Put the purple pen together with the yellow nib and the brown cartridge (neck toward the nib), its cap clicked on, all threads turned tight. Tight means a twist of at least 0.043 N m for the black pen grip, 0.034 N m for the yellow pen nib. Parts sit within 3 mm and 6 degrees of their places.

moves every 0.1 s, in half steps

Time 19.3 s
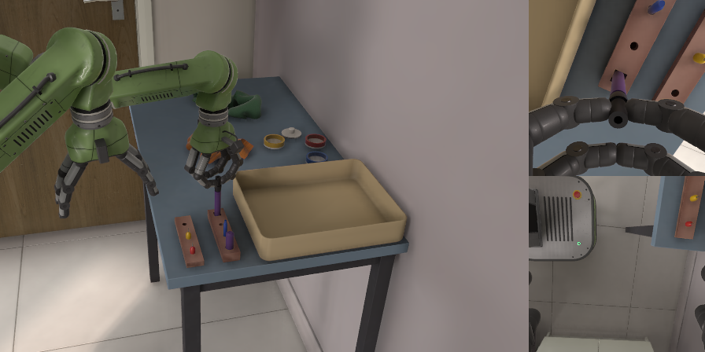C532 R441646451502599514592493539126t518426647i518574647m482574647r482426647e387616398 L482680517501600499417500445007t518512630i518489630m482494629r482506629e405621506

L512504508502612501500
L513504504502612501500
L515504500499612502500
L513504498499612502500
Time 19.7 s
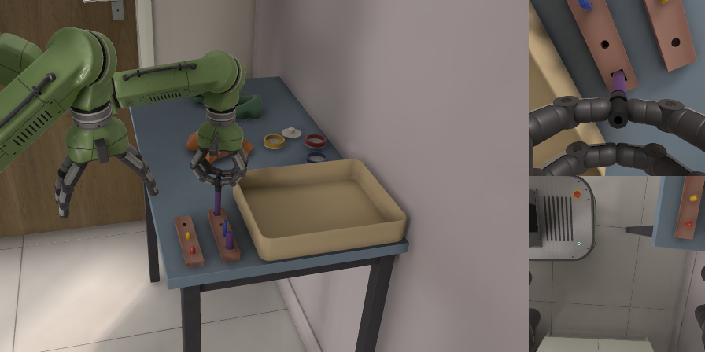C532 R441646451502599514592493539126t518426647i518574647m482574647r482426647e387616398 L485680517500600499403500525007t518512630i518489630m482494629r482506629e409621507

L512504493500612500500
L511504491500612500500
L508504488500612500500
L505504485501612498500
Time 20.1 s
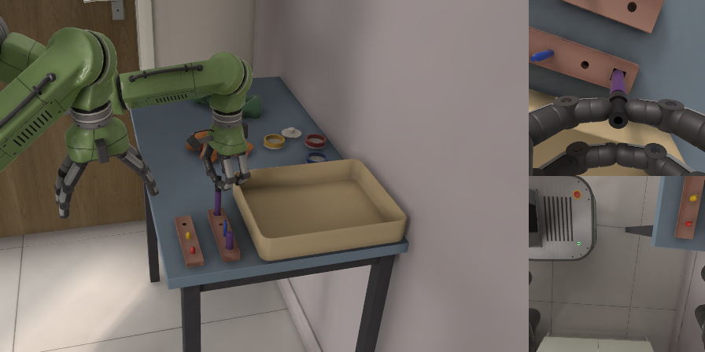C532 R441646451502599514592493539126t518426647i518574647m482574647r482426647e386616398 L488680515500600500454500589007t518512630i518489630m482494629r482506629e412621506

L501504482501612498500
L499504483500612500500
L495504484500612500500
L491502483500612500500
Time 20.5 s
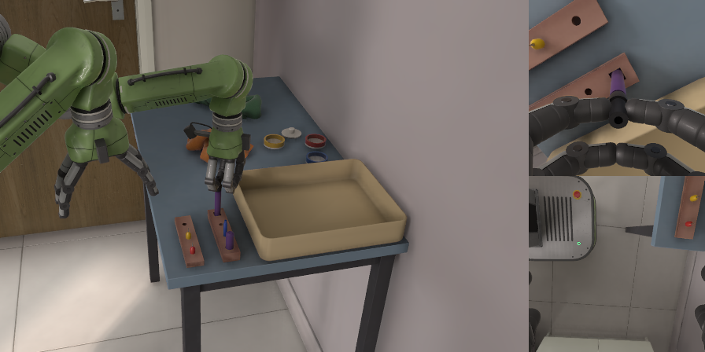C532 R441646451502599514592493539126t518426647i518574647m482574647r482426647e386616398 L488680511500600500535500594007t518512630i518489630m482494629r482506629e412623505

L488502484500612500500
L485502487500612500500
L482502490500612500500
L481502494498612499500
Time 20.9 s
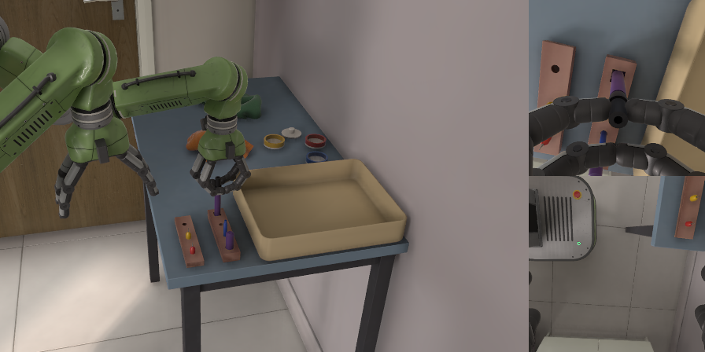C532 R441646451502599514592493539126t518426647i518574647m482574647r482426647e386616398 L485680509500600500593500536007t518512630i518489630m482494629r482506629e409625504

L480502496498608499500t500494497i500510495m500508495r500491495
L484502499500588500500t500498499i500504499m500503499r500497499
L487502500500566500500t500501500i500499500m500499500r500501500
L494502500500536500500t500501500
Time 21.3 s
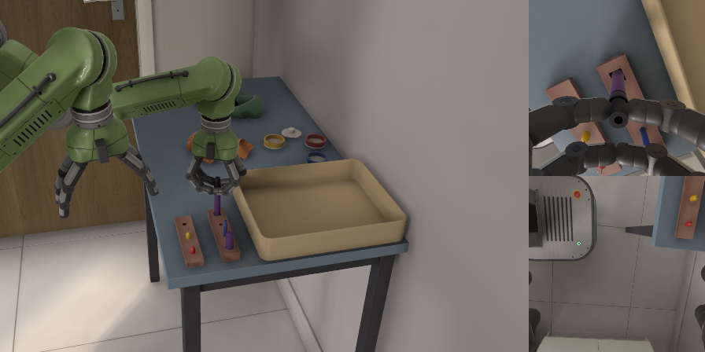C532 R441646451502599514592493539126t518426647i518574647m482574647r482426647e386616398 L483680508500600500598500479009t518513630i518488630m482493630r482507630e407628503

L496502501t500502500i500498500m500498500r500502500
Lt500502500i500498500m500498500r500502500
Lt500506501i500494501m500493500r500507500
Lt500506500i500493500m500490500r500510500
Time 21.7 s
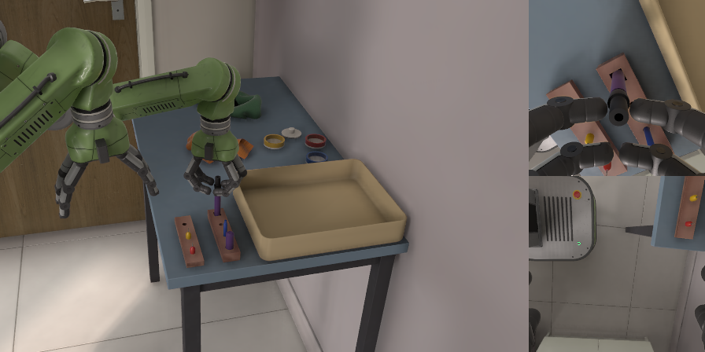C532 R441646451502599514592493539126t518426647i518574647m482574647r482426647e386616398 L482681508500600500597500477015t518516630i518485630m482490630r482510630e406628503

L500498500500488500500t500503500i500496500
L504498499500464500500r500505501
L509498499500434500500
L515498500501406498500
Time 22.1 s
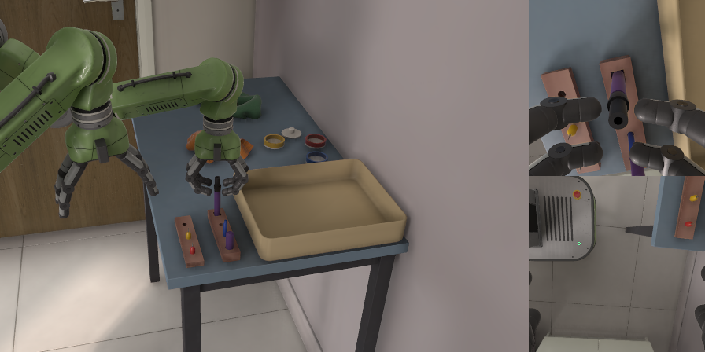C532 R441646451502599514592493539126t518426647i518574647m482574647r482426647e386616398 L484680508499600500600501504022t518519630i518481630m482482630r482518631e407627503

L515498505501392498500
L514498508500386500500
L511498512500384500500
L509498513500384500500
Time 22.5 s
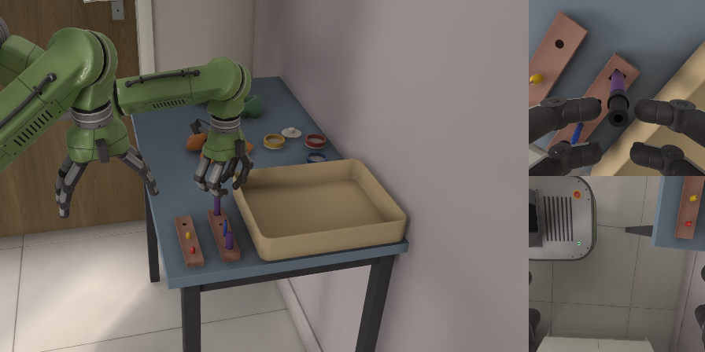C532 R441646451502599514592493539126t518426647i518574647m482574647r482426647e386616398 L488680510499600500554500584022t518519630i518481630m482482630r482518631e411623504

L505498516501386498500
L503498518501384498500
L499498516500386500500
L495498517500384500500
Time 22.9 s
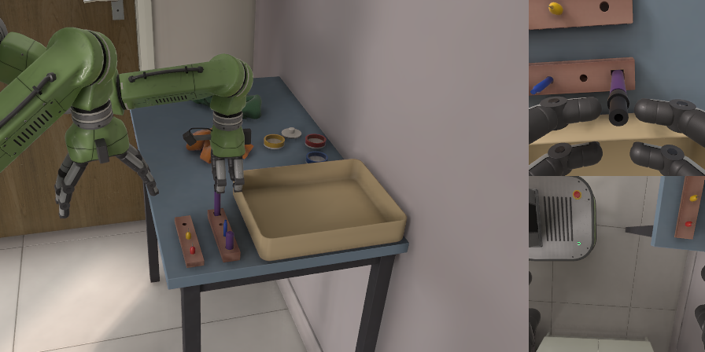C532 R441646451502599514592493539126t518426647i518574647m482574647r482426647e386616398 L488680514500600500470500595022t518519630i518481630m482482630r482518631e412620506

L490498518500386500500e494498506
L487498515500386500500e492502506
L484498512500384500500
L483498509500384500500
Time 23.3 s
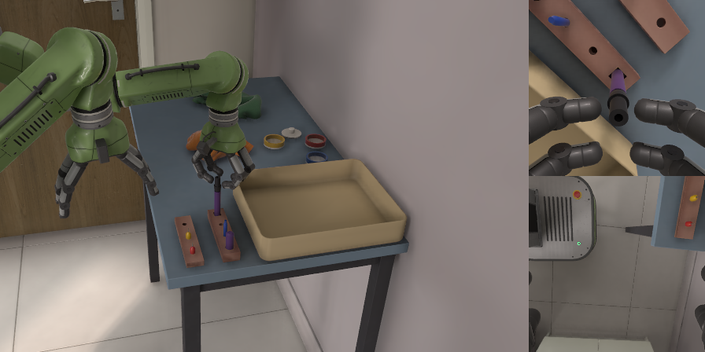C532 R441646451502599514592493539126t518426647i518574647m482574647r482426647e386616398 L486680517500600500408500538022t518519630i518481630m482482630r482518631e410620507

L482498505500386500500
L479498500500384500500
L480498498502384501500
L481500494500384500500
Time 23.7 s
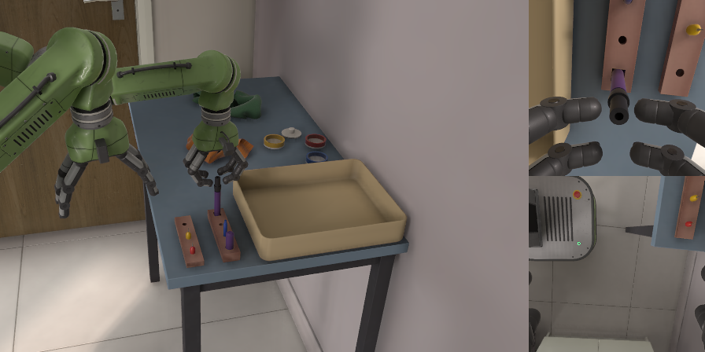C532 R441646451502599514592493539126t518426647i518574647m482574647r482426647e386616398 L482680517500600500411500454022t518519630i518481630m482482630r482518631e406618506

L485498489500386500500
L485498487500384500500e489496495
L488498484500384500500e492498493
L491500481500386500500
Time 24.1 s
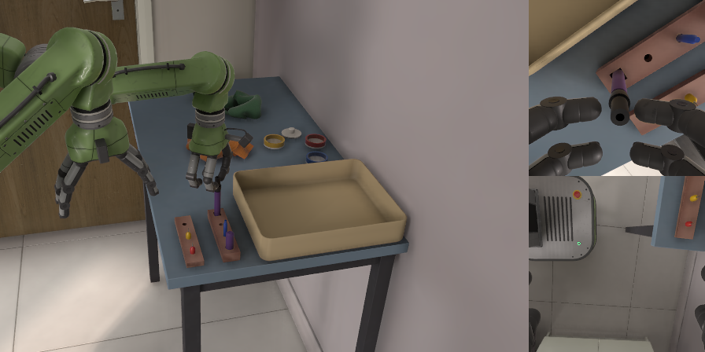C532 R441646451502599514592493539126t518426647i518574647m482574647r482426647e386616398 L479680514500600500479500402022t518519630i518481630m482482630r482518631e403617505

L495500484500398500500
L498498487500420500500
L499498491500450500500
L499498498500480500500
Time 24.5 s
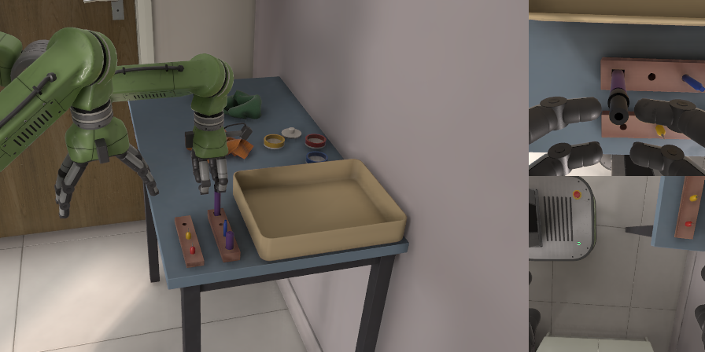C532 R441646451502599514592493539126t518426647i518574647m482574647r482426647e386616398 L479680512500600500529500404022t518519630i518481630m482482630r482518631e402615504

L500498500500496500500
hold
L498500499
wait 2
L496500501
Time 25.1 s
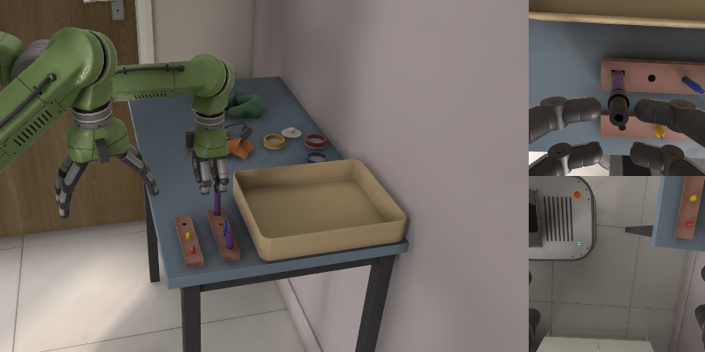C532 R441646451502599514592493539126t518426647i518574647m482574647r482426647e386616398 L479680512500600500530500404022t518519630i518481630m482482630r482518631e403615504

hold
hold
hold
L501496498
Lt500497500i500503500m500502500r500497500
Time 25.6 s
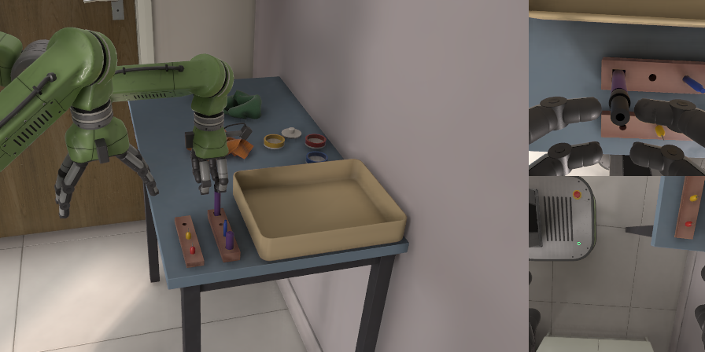C532 R441646451502599514592493539126t518426647i518574647m482574647r482426647e386616398 L479680512500600500530500404022t518519630i518481630m482482630r482518631e402615504

Lt500494500i500505500m500504500r500495500
Lr500495500
Li500505500m500504501r500495500
Lt500497501i500505500m500504501r500495500
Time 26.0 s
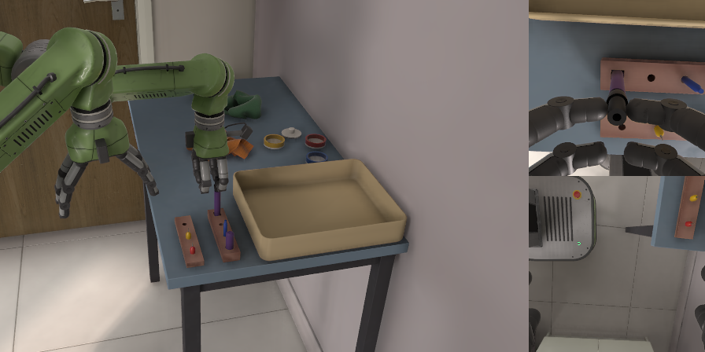C532 R441646451502599514592493539126t518426647i518574647m482574647r482426647e386616398 L479680512500600500529500404012t518514630i518486630m482485630r482513631e403615504

L498498499i500505500m500505500r500495500
Lt500502500i500499500m500505500r500495500
Lm500505500r500495500
Li500499499m500505500r500496500
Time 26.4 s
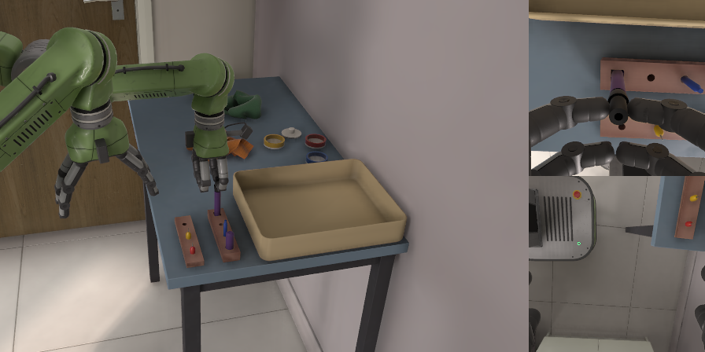C532 R441646451502599514592493539126t518426647i518574647m482574647r482426647e386616398 L479680512500600500529500404012t518514631i518487631m482491631r482507631e403615504

Lt500497499i500504498m500503498r500497498
Lt500492497i500511495m500508494r500492494
Lt500499500i500502500m500503499r500498499
Lt500497498i500504498m500505498r500495498
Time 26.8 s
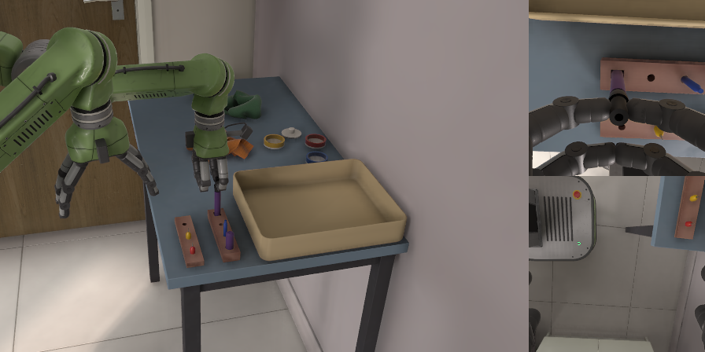C532 R441646451502599514592493539126t518426647i518574647m482574647r482426647e386616398 L479680512500600500529500404008t518513631i518489630m482493630r482505630e403615504

Lt500493496i500510494m500511494r500489494
Lt500488493i500515490m500516489r500484489
hold
L498498499500504500500i500516491m500517489r500483489
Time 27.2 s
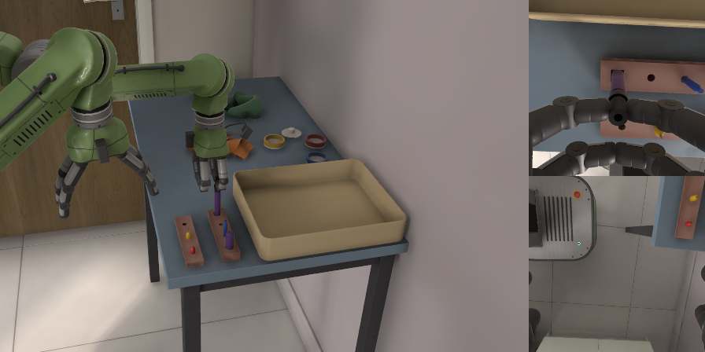C532 R441646451502599514592493539126t518426647i518574647m482574647r482426647e386616398 L479680512500600500529500404007t518512630i518489630m482494630r482505630e403615504

L497498503500524500500
L498498508500548500500
L498500512500578500500
L501500517498604499500
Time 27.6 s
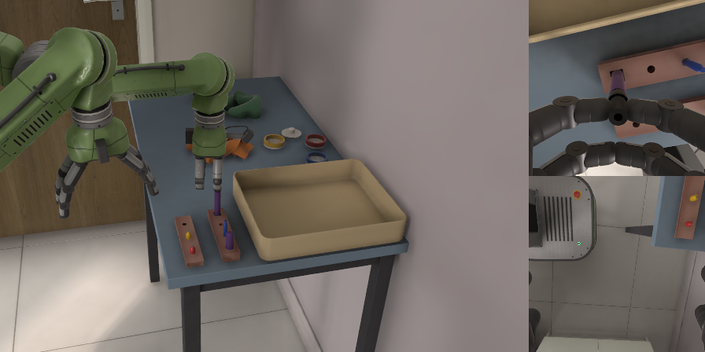C532 R441646451502599514592493539126t518426647i518574647m482574647r482426647e386616398 L479680513500600500504500400007t518511630i518489630m482494631r482505631e403616505

L503498518498612499500
L508498515500614500500e511514505
L511500512500614500500
L514498508500614500500
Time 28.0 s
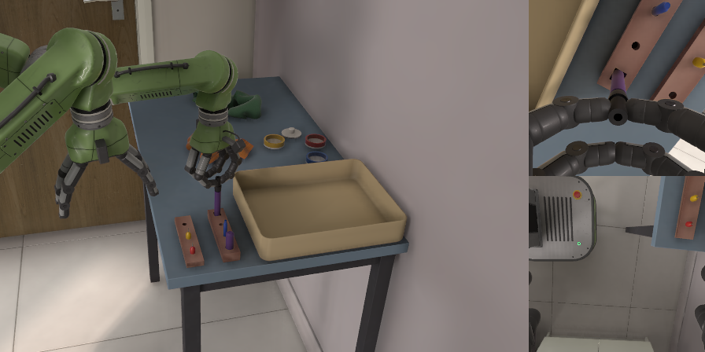C532 R441646451502599514592493539126t518426647i518574647m482574647r482426647e387617398 L481680516500600500428500431007t518511630i518489630m482494631r482505631e405618506

L515498505500616500500
L514500502500616500500
L515500498500614500500
L514498494500614500500
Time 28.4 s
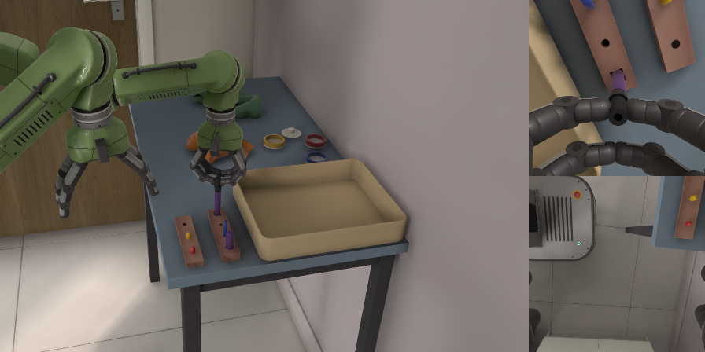C532 R441646451502599514592493539126t518426647i518574647m482574647r482426647e387617398 L485680517500600500402500521007t518511630i518489630m482494631r482505631e409619507

L513498491498614499500
L512500489498614499500
L508500486500616500500
L505498483500616500500
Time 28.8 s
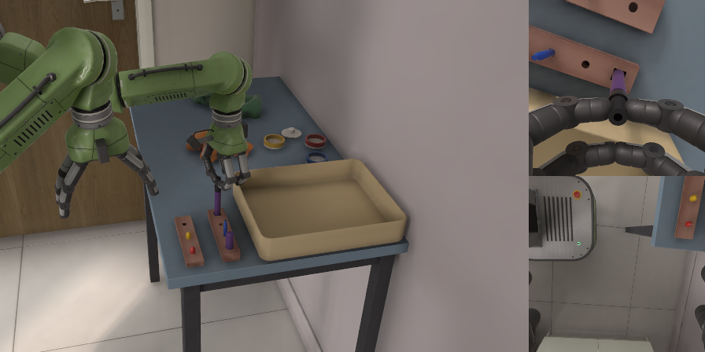C532 R441646451502599514592493539126t518426647i518574647m482574647r482426647e387617398 L488680515500600500454500589007t518511630i518489630m482494631r482505631e412620506

L500498481500614500500
L497498482501614498500
L493500483501614498500
L490500484500614500500
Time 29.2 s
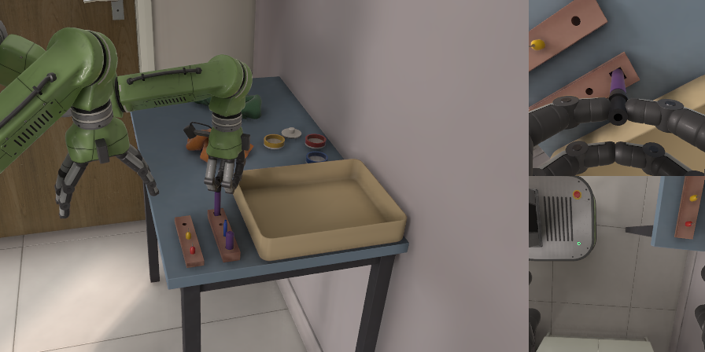C532 R441646451502599514592493539126t518426647i518574647m482574647r482426647e386617398 L488680511500600500527500596007t518511630i518489630m482494631r482505631e411622504

L488498486500614500500
L485500489500614500500
L481500492500614500500
L480500496500610500500t500492496i500513493m500513492r500487492
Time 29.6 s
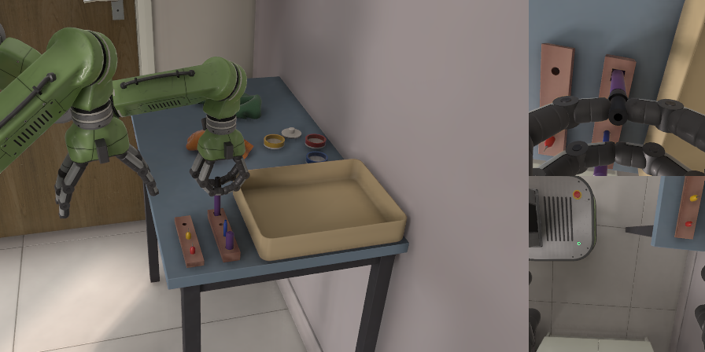C532 R441646451502599514592493539126t518426647i518574647m482574647r482426647e387617398 L485680508500600500595500532007t518511630i518489630m482494631r482505631e408625503

L484500499500592500500t500497499i500505498m500505498r500495498
L487500500500566500500t500501500i500499500m500499500r500501500
L494500500500534500500t500501500
Lt500502500i500498500m500498500r500502500
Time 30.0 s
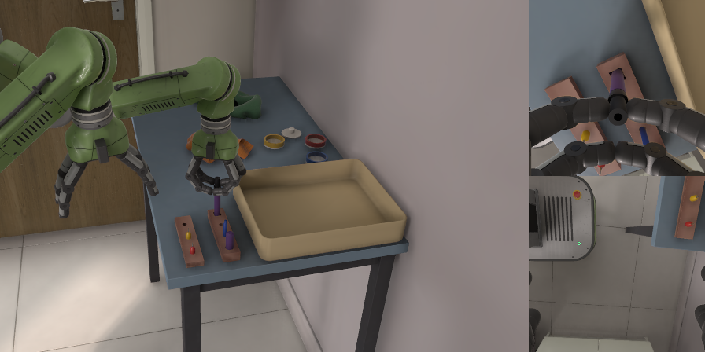C532 R441646451502599514592493539126t518426647i518574647m482574647r482426647e387617398 L483680508500600500598500481010t518513631i518488630m482492631r482506631e406627503

Lt500502500i500498500m500498500r500502500
Lt500506500i500494500m500493500r500507500
Lt500506499i500493500m500490499r500511499
L500498500500488500500t500503500i500496500
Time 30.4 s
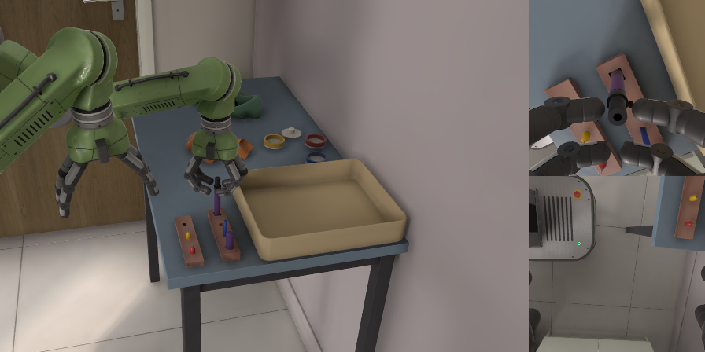C532 R441646451502599514592493539126t518426647i518574647m482574647r482426647e387617398 L483680508500600500598500481018t518517631i518484630m482488631r482511631e406627503

L502498499500464500500i500499500
L509498499500436500500
L514498502500408500500t500499500
L515498505500390500500
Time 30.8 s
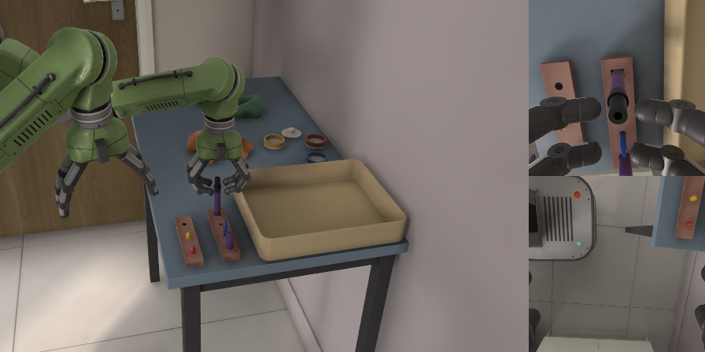C532 R441646451502599514592493539126t518426647i518574647m482574647r482426647e387617398 L485680508500600500596500527022t518519631i518481630m482481630r482518630e408624503

L514498508501384498500
L511498512501386498500
L508498515500386500500
L505500516500384500500
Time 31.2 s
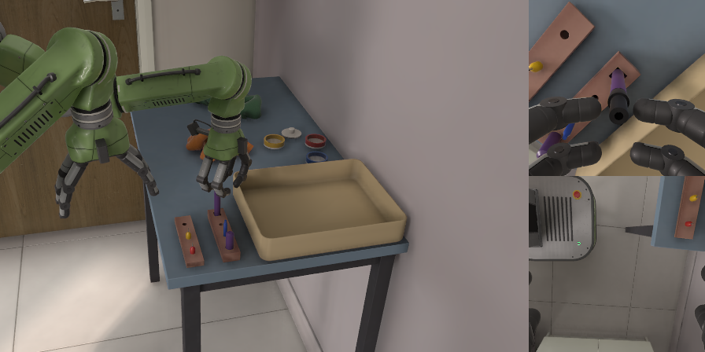C532 R441646451502599514592493539126t518426647i518574647m482574647r482426647e387617398 L488680510500600500551500586021t518518631i518481630m482481630r482518630e411621504

L503498518500386500500
L497498518500386500500
L493500517500386500500
L489500515501386498500
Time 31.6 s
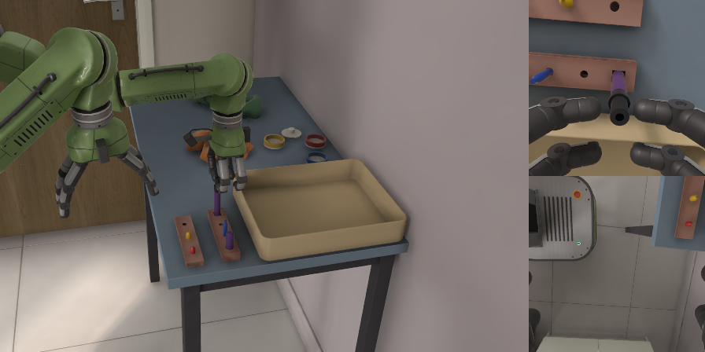C532 R441646451502599514592493539126t518426647i518574647m482574647r482426647e386617398 L488680514499600500457500591021t518518631i518481630m482481630r482518630e411618506

L487498515501384498500
L484498512500386500500
L483498507500386500500
L480500504500386500500
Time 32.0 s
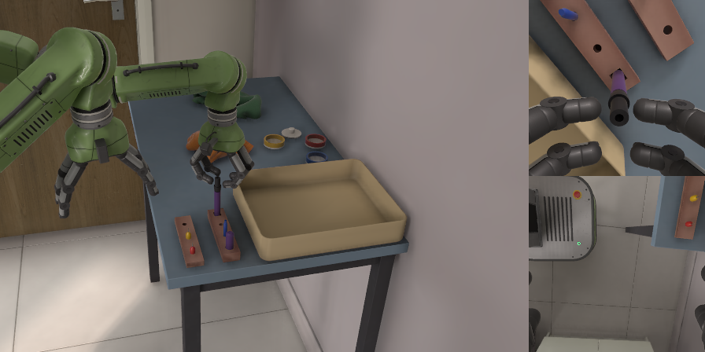C532 R441646451502599514592493539126t518426647i518574647m482574647r482426647e386617398 L486680517500600500407500536021t518518631i518481630m482481630r482518630e408616507

L479500500499386502500
L482498497500384500500
L483498495500384500500
L482500490500386500500
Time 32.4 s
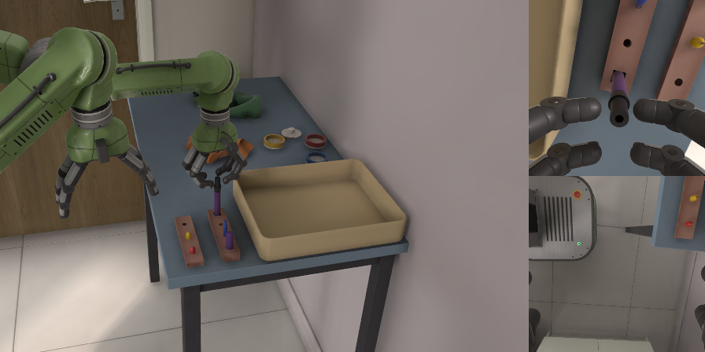C532 R441646451502599514592493539126t518426647i518574647m482574647r482426647e387617398 L482680517500600500412500452021t518518631i518481630m482481630r482518630e405614506

L486500485500386500500
L488498484500384500500
L493498483500386500500
L496498484500398500500
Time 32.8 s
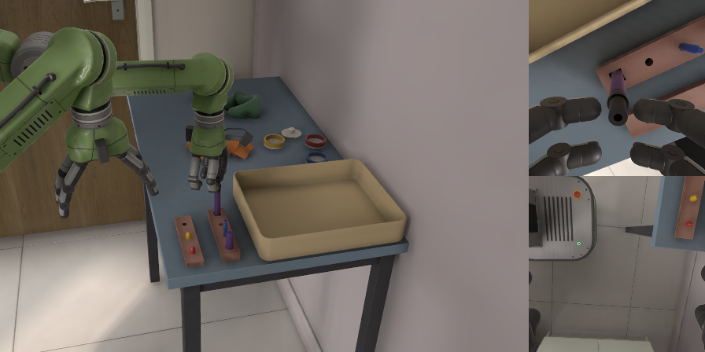C532 R441646451502599514592493539126t518426647i518574647m482574647r482426647e387617398 L479680513500600500491500400021t518518631i518481630m482481630r482518630e403611505

L498500487500422500500
L500500492500450500500
hold
L498496499500496500500
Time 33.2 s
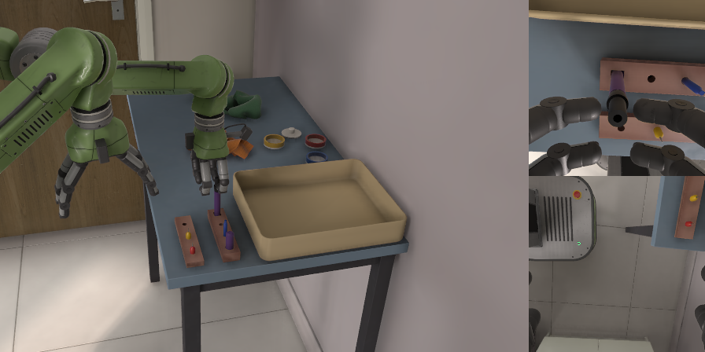C532 R441646451502599514592493539126t518426647i518574647m482574647r482426647e387617398 L479680511500600500531500405021t518518631i518481630m482481630r482518630e403609504

hold
hold
hold
L498496499t500497500i500503500m500502500r500498500
Lt500495500i500505500m500505500r500495500
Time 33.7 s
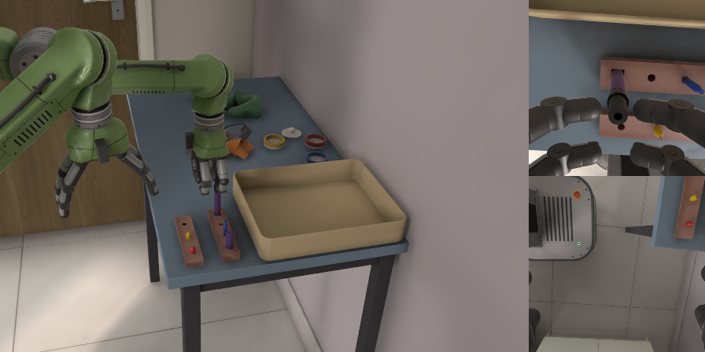C532 R441646451502599514592493539126t518426647i518574647m482574647r482426647e387617398 L479680511500600500531500405020t518518630i518482630m482482630r482518630e403609504

Li500505500
Lt500497500i500505500m500505500r500495500
Lt500497500i500505500m500505500r500495500
Lt500497500i500505500m500505500r500495500
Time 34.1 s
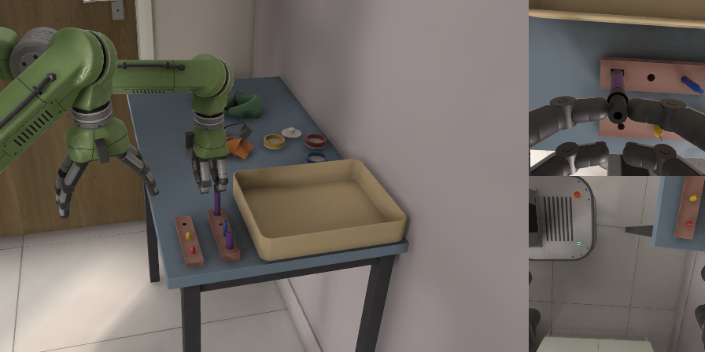C532 R441646451502599514592493539126t518426647i518574647m482574647r482426647e387617398 L479680511500600500531500405010t518513631i518487631m482488630r482512630e403609504

Lt500502500i500499500m500505500r500495500
Lm500505500r500495500
Li500499499m500505500r500495500
L498500501t500497499i500505498m500502499r500498499
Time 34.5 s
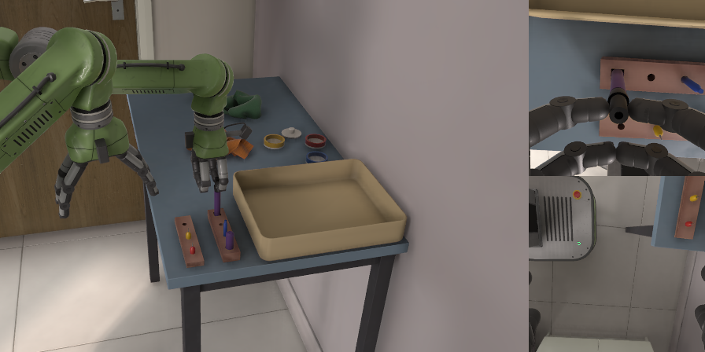C532 R441646451502599514592493539126t518426647i518574647m482574647r482426647e387617398 L479680511500600500531500405012t518515631i518487631m482493631r482507631e403609504

Lt500492496i500511494m500508494r500492494
Lt500488494i500516491m500513490r500486490
L498498499500504500500t500489494i500516491m500514490r500486490
L497498503500524500500t500489494m500514491r500486491
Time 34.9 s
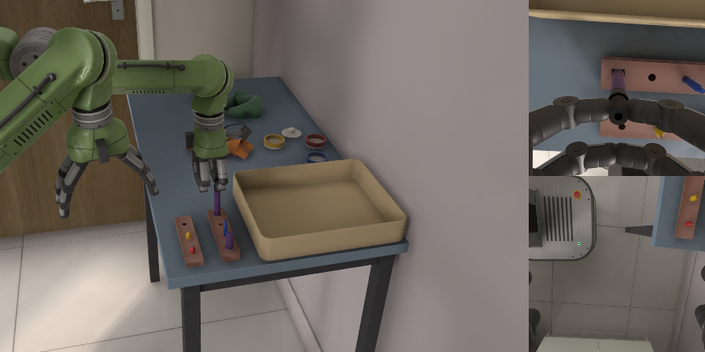C532 R441646451502599514592493539126t518426647i518574647m482574647r482426647e387617398 L479680512500600500530500405007t518512630i518489630m482494629r482506629e403609504

L498498508500548500500
L498498512500578500500i500517490
L500498515500602500500
L504500516498610499500
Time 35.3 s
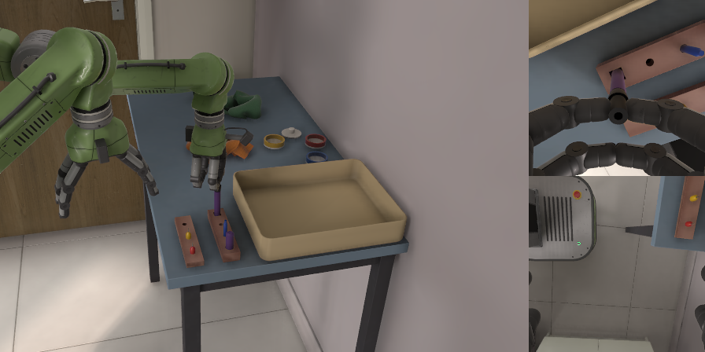C532 R441646451502599514592493539126t518426647i518574647m482574647r482426647e387617398 L479680514500600500475500403007t518511630i518489630m482494629r482506629e403610505

L507500517498614499500
L510500514500614500500
L512500508500614500500
L513500506500614500500
